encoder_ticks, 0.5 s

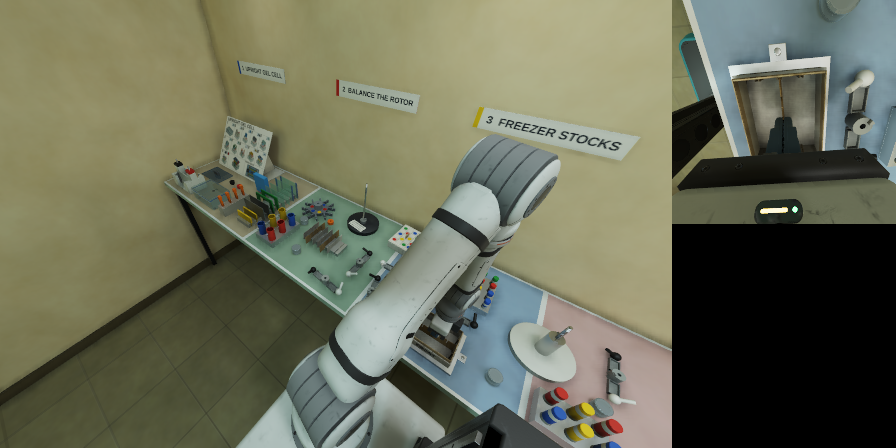R joints 104 38 131 1 11 -106, -31 -376 825, 0 0 -100, 3 -100 0, 0. Torso joints 542. Base. Camera -23 85 1581, 48 -57 -67, -76 -64 0
3229,2482,3533,2061,2178,838,0,542,0,0,2048

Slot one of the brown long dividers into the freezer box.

3229,2489,3531,2062,2173,836,12,542,0,0,2048
